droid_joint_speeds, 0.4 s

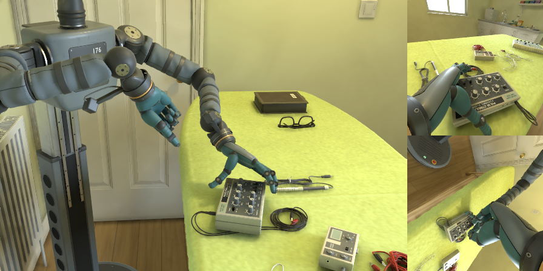R joints 92 41 -79 95 107 -71 -104, 493 -57 215, 65 23 -73, -67 62 -40, 10, tips 15 29 124, 15 64 125, 6 43 74, -10 40 66, -21 39 59. L joints 55 42 -75 92 14 -41 116, 588 96 49, 36 -58 -73, -89 -45 -8, 96, tips 15 33 110, 22 -126 111, 4 -127 111, -12 -128 107, -31 -125 83. Torso joints 779. Camera 1061 -657 610, -57 71 -42, 77 63 2

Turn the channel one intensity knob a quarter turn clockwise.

[0.00, 0.00, 0.00, 0.00, 0.00, 0.00, 0.00, 0.90, 0.000, 0.000, 0.000, 0.000, 0.000, 0.000, 0.000, 0.000, 0.000, 0.000, 0.000, 0.000, 0.000, 0.000, 0.000, 0.24, -0.19, -0.15, -0.14, 0.40, -0.36, -0.30, 0.00, 0.000, 0.000, 0.000, 0.000, 0.000, 0.000, 0.000, 0.000, 0.000, 0.000, 0.000, 0.000, 0.000, 0.000, 0.000, 0.000]
